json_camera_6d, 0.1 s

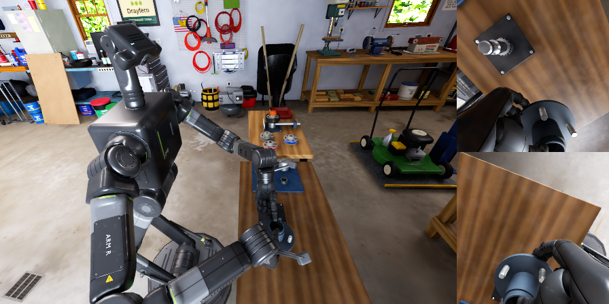R 153 289 665, 39 -15 91, -5 98 18, 60, tips 16 14 124, 24 90 125, 6 87 126, -10 42 57, -22 42 51. L 161 240 730, 5 86 -52, -7 -51 -86, 37, tips 15 -15 124, 15 -91 125, 7 -44 64, -10 -41 57, -21 -41 52. Base. Camera 776, -4 -82 -57
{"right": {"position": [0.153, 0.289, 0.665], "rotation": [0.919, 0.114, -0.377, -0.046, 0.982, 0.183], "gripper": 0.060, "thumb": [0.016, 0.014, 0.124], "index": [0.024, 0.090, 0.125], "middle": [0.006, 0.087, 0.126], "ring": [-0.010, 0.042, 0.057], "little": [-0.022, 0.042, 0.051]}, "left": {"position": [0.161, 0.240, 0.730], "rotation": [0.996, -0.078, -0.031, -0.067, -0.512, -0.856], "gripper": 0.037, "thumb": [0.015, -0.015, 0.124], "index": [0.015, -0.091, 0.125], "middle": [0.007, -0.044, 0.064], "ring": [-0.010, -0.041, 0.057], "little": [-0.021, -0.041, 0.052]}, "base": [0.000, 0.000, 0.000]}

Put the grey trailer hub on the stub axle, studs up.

{"right": {"position": [0.159, 0.228, 0.678], "rotation": [0.919, 0.110, -0.378, -0.044, 0.983, 0.179], "gripper": 0.044, "thumb": [0.016, 0.023, 0.124], "index": [0.024, 0.081, 0.125], "middle": [0.006, 0.076, 0.125], "ring": [-0.010, 0.043, 0.056], "little": [-0.022, 0.042, 0.051]}, "left": {"position": [0.167, 0.180, 0.746], "rotation": [0.996, -0.077, -0.035, -0.069, -0.506, -0.860], "gripper": 0.023, "thumb": [0.015, -0.021, 0.124], "index": [0.015, -0.079, 0.126], "middle": [0.007, -0.045, 0.063], "ring": [-0.010, -0.042, 0.057], "little": [-0.021, -0.041, 0.051]}, "base": [0.000, 0.000, 0.000]}
